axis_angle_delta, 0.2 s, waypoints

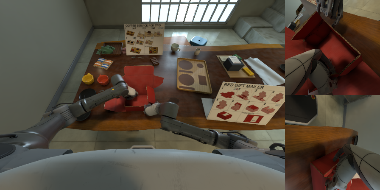R 457 -61 86, 77 -3 -64, -30 87 -40, 42, tips 12 9 130, 16 89 131, 7 47 80, -11 44 71. L 554 115 29, 11 31 -94, -7 95 31, 0, tips 16 -28 127, 22 -43 127, 5 -40 108, -18 -123 128. Base. Head 0 57. Camera 121 0 757, 54 0 -84, 0 -100 0

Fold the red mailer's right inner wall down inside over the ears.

right position: 0.0 0.2 -1.0; rotation: 0.91 0.39 -0.12 2.0; gripper: 4.1; thumb: 0.0 0.2 0.0; index: 0.0 0.1 0.1; middle: 0.0 0.0 0.0; ring: 0.0 -0.1 0.0
left position: -0.2 0.2 -0.8; rotation: 0.63 0.73 0.26 2.1; thumb: 0.1 -0.6 -0.5; index: -0.1 0.5 -0.3; middle: 0.0 0.3 -0.3; ring: -0.3 0.0 0.0
base: 0.0 0.0 0.1
head: 0.1 -0.1
